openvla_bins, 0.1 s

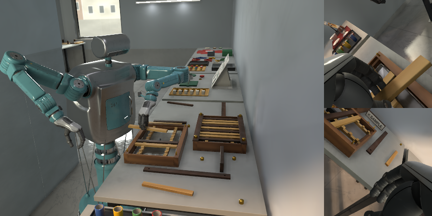R -387 165 1243, 4 95 32, 97 5 -25, 25, tips 15 27 124, 24 67 125, 6 67 125. L -90 99 1472, 3 95 32, 33 -31 89, 17, tips 15 -31 124, 24 -64 125, 7 -64 125. Base. Camera 686, -4 -94 -33

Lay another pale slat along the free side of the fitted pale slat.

128 128 128 128 128 128 65 128 128 128 128 128 128 128 128 128 128 128 128 128 128 128 6 128 128 128 128 128 128 128 128 128 139 108 132
